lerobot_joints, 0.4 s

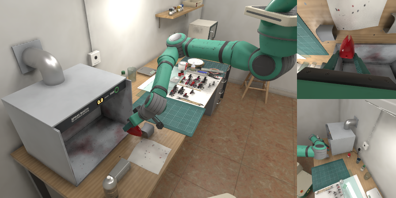R joints -24 85 -114 125 -139 94 -57, 267 502 103, 51 33 -80, -55 84 0, 57. Camera -475 598 770, 80 -20 -56, -24 -97 1
{"j1.pos": -24.4, "j2.pos": 85.3, "j3.pos": -113.6, "j4.pos": 125.0, "j5.pos": -139.4, "j6.pos": 93.9, "j7.pos": -56.6, "grip.pos": 45}

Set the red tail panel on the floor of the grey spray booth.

{"j1.pos": -30.8, "j2.pos": 85.3, "j3.pos": -112.4, "j4.pos": 115.9, "j5.pos": -139.9, "j6.pos": 85.5, "j7.pos": -65.9, "grip.pos": 43}
